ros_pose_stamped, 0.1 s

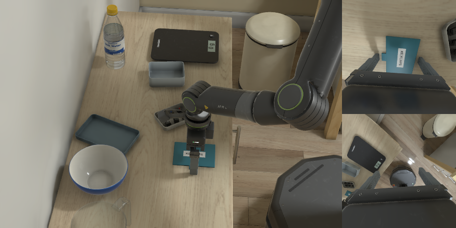R 599 25 277, 0 0 -100, 0 -100 0, 110. L 230 546 12, 0 0 -100, 71 -70 0, 110. Camera -496 1286 1172, 53 -48 -70, -65 -76 2
right_pose: {position: {x: 0.5991, y: 0.0251, z: 0.2772}, orientation: {x: 1.000, y: 0.000, z: -0.001, w: 0.001}}
right_gripper: {position: 0.1100}
left_pose: {position: {x: 0.2302, y: 0.5463, z: 0.0120}, orientation: {x: -0.923, y: -0.385, z: 0.000, w: 0.000}}
left_gripper: {position: 0.1098}

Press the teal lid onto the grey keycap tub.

right_pose: {position: {x: 0.5991, y: 0.0255, z: 0.2774}, orientation: {x: 1.000, y: 0.000, z: -0.001, w: 0.000}}
left_pose: {position: {x: 0.2300, y: 0.5468, z: 0.0111}, orientation: {x: -0.923, y: -0.385, z: -0.001, w: 0.000}}
left_gripper: {position: 0.0869}
